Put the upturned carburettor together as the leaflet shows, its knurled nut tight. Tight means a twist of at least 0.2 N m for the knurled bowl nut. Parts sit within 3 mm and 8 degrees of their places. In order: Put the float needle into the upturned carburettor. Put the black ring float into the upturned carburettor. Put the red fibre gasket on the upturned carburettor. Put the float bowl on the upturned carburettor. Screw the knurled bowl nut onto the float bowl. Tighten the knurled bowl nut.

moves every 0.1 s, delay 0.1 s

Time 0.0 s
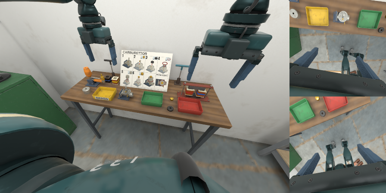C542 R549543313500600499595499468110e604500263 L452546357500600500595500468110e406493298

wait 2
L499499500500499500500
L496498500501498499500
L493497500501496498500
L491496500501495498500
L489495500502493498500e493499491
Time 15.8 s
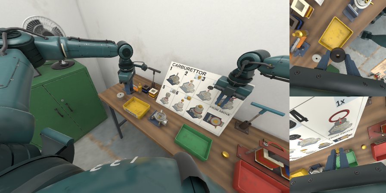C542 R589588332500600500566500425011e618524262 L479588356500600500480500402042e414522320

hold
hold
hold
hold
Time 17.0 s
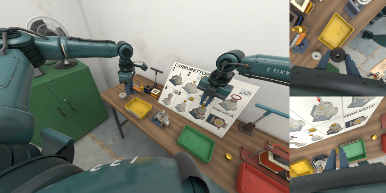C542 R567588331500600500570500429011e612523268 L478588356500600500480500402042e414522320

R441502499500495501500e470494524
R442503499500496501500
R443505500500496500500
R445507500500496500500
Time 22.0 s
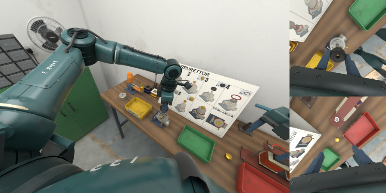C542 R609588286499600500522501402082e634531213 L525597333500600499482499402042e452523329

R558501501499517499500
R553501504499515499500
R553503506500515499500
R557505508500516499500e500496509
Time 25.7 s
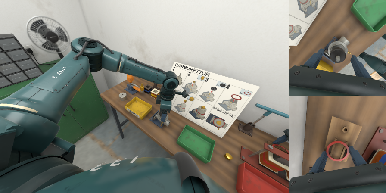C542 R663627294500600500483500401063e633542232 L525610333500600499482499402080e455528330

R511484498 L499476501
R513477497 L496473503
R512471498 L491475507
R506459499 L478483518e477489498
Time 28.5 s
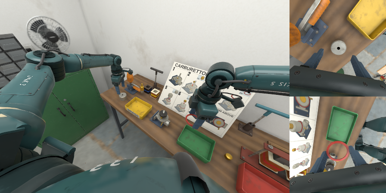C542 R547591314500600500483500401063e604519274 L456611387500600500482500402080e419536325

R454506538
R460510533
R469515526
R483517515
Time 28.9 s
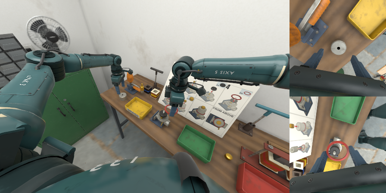C542 R529593328500600499483500401063e589522284 L456611387500600499482500402080e420536325

R494518506
R500512502
hold
hold
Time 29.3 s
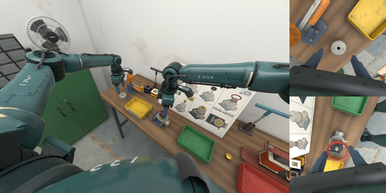C542 R524600332500600500483500401063e584527287 L456611387500600499482499402080e419536325

hold
R501510501 L502512499
R501520502 L503524498
R501524502 L502528498
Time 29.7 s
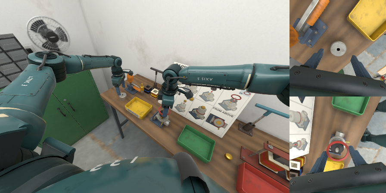C542 R525603332500600500483500401063e584528288 L457615387500600499482499402080e420537325

R501523501 L501525499
R500520500 L500522499e505507501
R500516500 L500518499
R500512500 L500510500
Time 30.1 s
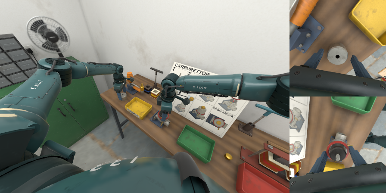C542 R525613333500600500483500401063e583534289 L457627386500600499482499402080e423543326

R500509500
R500505500
R500504499
L500500500
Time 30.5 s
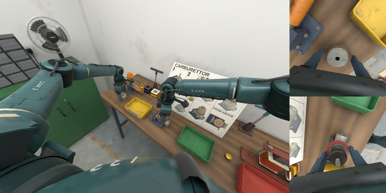C542 R525616333500600501483500401063e582536289 L457627387500600499482499402080e423544326

hold
R500502500
hold
R500502500500500500517 L500500500500500500472
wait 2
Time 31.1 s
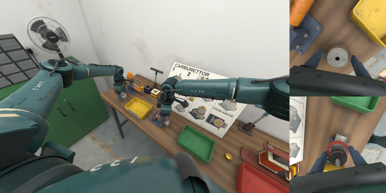C542 R525616333500600500483500401068e582536289 L457627387500600499482499402079e423544326

L500500500
hold
hold
R500497500 L500498500
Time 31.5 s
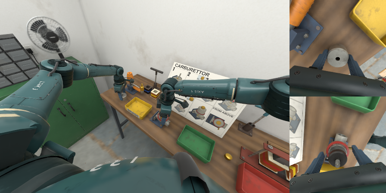C542 R525617332500600500483500401080e582536289 L457627387500600500482500402056e423544326

R500485500 L500488500
R500471500 L503475498
R500464500 L513465490
R503464498500501500500e504476495 L524461482
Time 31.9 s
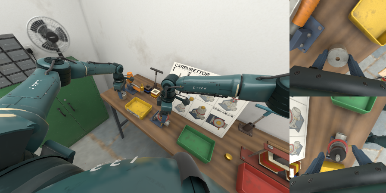C542 R525610332500600500483500401080e583533288 L458622386500600500482500402056e421541325

R514473491500503500500e515480490 L533465474e498477498
R527484483499506500500e528486484 L538471469e502479499
R540495475499508500500 L541476467e507484501
R549501470500510500500 L543479467e511486502
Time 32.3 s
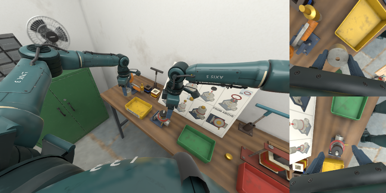C542 R531598329500600500478500402080e590524284 L471606376500600500482500402056e420531325

R551505468500510500500 L543482466e516489504
R552508467500510500500 L543483465e519488504
R552509467499510500500 L543484466e522488504
R551509467499510500500 L544485466e526488504
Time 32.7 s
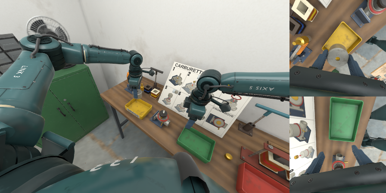C542 R557600313500600501462501408080e615522264 L493597359500600500482500402056e429524326

R551510468499510500500 L545485465499500500500e530489504
R551511468500510499500 L544486465e532490503
R551513468500510499500 L543488466e533491501
R549515469499510500500 L541491468e534493500
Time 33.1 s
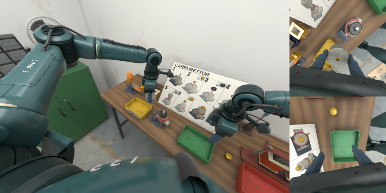C542 R577604301500600501450500414080e626525248 L510592346500600500482500402056e439521328

R544517472499509500500 L535497472e531495499
R535519478500508499500 L527504479
R521520487500506499500e505516480 L515511488
R509518495e502514494 L505514497
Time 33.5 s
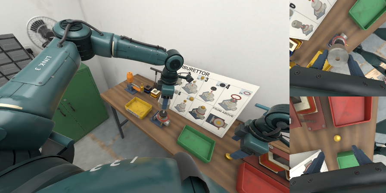C542 R597613289500600501437500422080e633533227 L527591333499600500482500402056e454519328

R503511499 L500510500
hold
hold
hold
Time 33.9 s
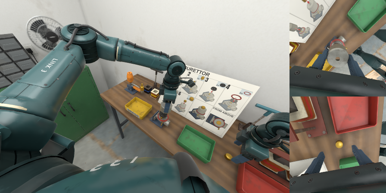C542 R599617288500600500436500423080e634535226 L527594333500600500482500402056e454520328

R498510498499500500465 L499506501
R497519497 L497512501
R498522497 L497514501
R499520498 L497514501
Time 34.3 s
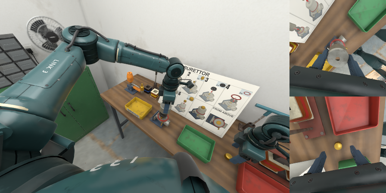C542 R598622287500600499436499423061e633537228 L526598333500600500482500402056e454522328

R500518499 L498518500
R500515500 L500520500
R500509500 L500517500
L500512500
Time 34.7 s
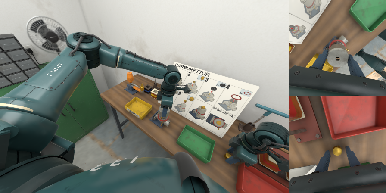C542 R598629287500600499436499423045e633539230 L526606333500600500482500402056e455527329

L500509500
L500508500
L500507500
L500505500
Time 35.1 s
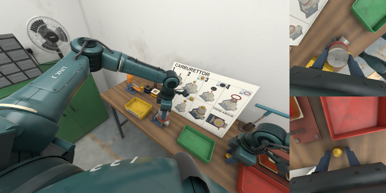C542 R598630287500600500436500423045e633539230 L526609333500600500482500402056e455529330

L500503500
hold
hold
R500500500500500500475 L500500500500500500518
